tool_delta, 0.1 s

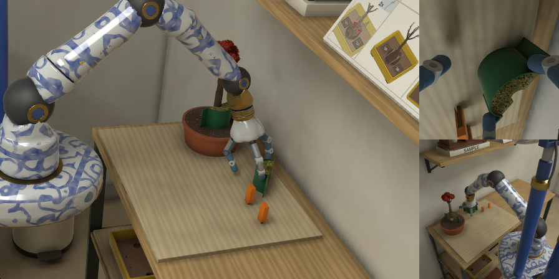R 266 1006 1578, 35 93 -9, 90 -36 -23, 96, tips 0 -55 146, 48 28 147, -49 28 147. Base. Camera 1071, 7 51 86, 99 -14 0

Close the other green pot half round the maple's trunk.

R500502508500500500499t500500500i500500500m501501500
